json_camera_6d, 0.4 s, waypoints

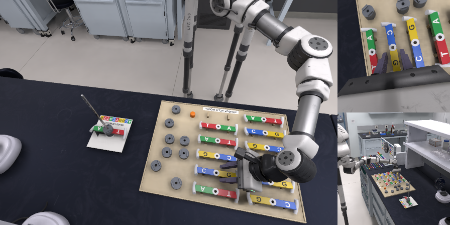R 187 206 601, -52 36 78, 18 -84 51, 34. Base. Camera 668, -6 -53 -84
{"arm": {"position": [0.187, 0.206, 0.601], "rotation": [-0.834, -0.408, -0.371, 0.183, -0.840, 0.511], "gripper": 0.034}, "base": [0.000, 0.000, 0.000]}

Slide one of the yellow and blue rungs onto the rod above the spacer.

{"arm": {"position": [0.187, 0.209, 0.604], "rotation": [-0.836, -0.410, -0.365, 0.184, -0.836, 0.517], "gripper": 0.012}, "base": [0.000, 0.000, 0.000]}
